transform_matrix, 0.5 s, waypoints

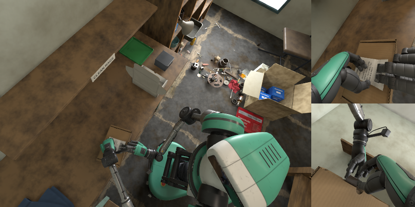R 485 6 905, 95 2 -31, 31 0 95, 15, tips 15 31 124, 23 61 126, 6 61 125, -10 40 66, -21 39 60. L 548 18 891, -11 4 -99, -67 74 11, 32, tips 15 -22 124, 24 -70 126, 7 -69 125, -10 -40 66, -21 -39 59. Base. Camera 392 107 1965, -1 -39 -92, -95 -28 13
right matrix: -0.023 0.315 0.949 0.485 1.000 -0.001 0.024 0.006 0.009 0.949 -0.315 0.905; gripper: 0.015; thumb: 0.015 0.031 0.124; index: 0.023 0.061 0.126; middle: 0.006 0.061 0.125; ring: -0.010 0.040 0.066; little: -0.021 0.039 0.060
left matrix: -0.736 -0.667 -0.112 0.548 -0.674 0.737 0.045 0.018 0.053 0.109 -0.993 0.891; gripper: 0.032; thumb: 0.015 -0.022 0.124; index: 0.024 -0.070 0.126; middle: 0.007 -0.069 0.125; ring: -0.010 -0.040 0.066; little: -0.021 -0.039 0.059
base: 0.000 0.000 0.000

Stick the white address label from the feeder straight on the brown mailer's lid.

right matrix: -0.004 0.347 0.938 0.452 1.000 -0.001 0.005 0.005 0.002 0.938 -0.347 0.905; gripper: 0.013; thumb: 0.015 0.033 0.124; middle: 0.006 0.060 0.125; little: -0.021 0.040 0.060
left matrix: -0.733 -0.669 -0.123 0.547 -0.679 0.731 0.065 0.021 0.046 0.131 -0.990 0.884; gripper: 0.037; index: 0.024 -0.071 0.125; middle: 0.006 -0.075 0.127
base: 0.000 0.000 0.001
